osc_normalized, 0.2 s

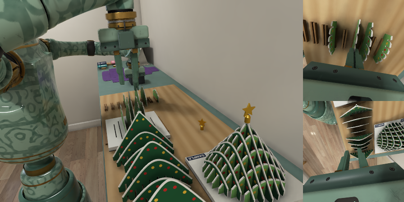R 404 -360 338, -1 1 -100, 100 3 -1, 24. L 514 261 102, -1 0 -100, 100 0 -1, 2. Base. Camera 347 -852 472, 20 90 -38, 97 -25 -8

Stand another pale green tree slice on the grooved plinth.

[0.000, 0.000, 0.000, 0.000, 0.000, 0.000, 0.57, -0.002, -0.003, 0.068, 0.000, 0.000, 0.000, 1.00, 0.000, 0.000, 0.000]
